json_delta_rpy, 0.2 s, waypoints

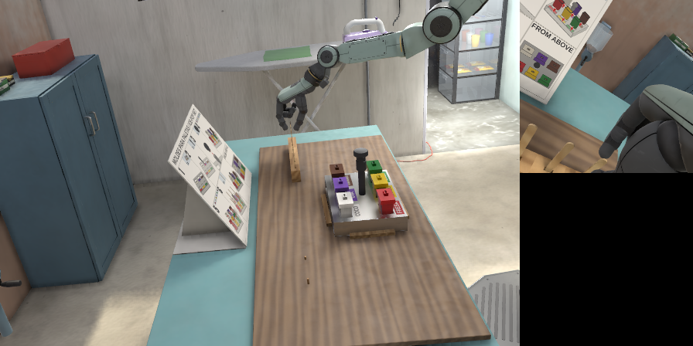R 809 38 122, 10 2 -100, 97 22 10, 6, tips 20 38 148, 21 74 150, 8 53 90, -14 48 80. Base. Camera 205 1487 724, 41 -80 -44, -91 -40 -12

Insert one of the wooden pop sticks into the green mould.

{"arm": {"position": {"x": -0.1, "y": 0.8, "z": -5.9}, "rotation": {"roll": 0.0, "pitch": 0.0, "yaw": 0.5}, "grip": 0.02, "thumb": {"thumb_x": -0.5, "thumb_y": 1.9, "thumb_z": 0.0}, "index": {"index_x": 0.0, "index_y": -3.0, "index_z": 0.0}, "middle": {"middle_x": 0.0, "middle_y": -0.1, "middle_z": 0.3}, "ring": {"ring_x": 0.1, "ring_y": -0.1, "ring_z": 0.2}}, "base": {"forward": -0.1, "left": 0.0, "turn_left": 0.0}}
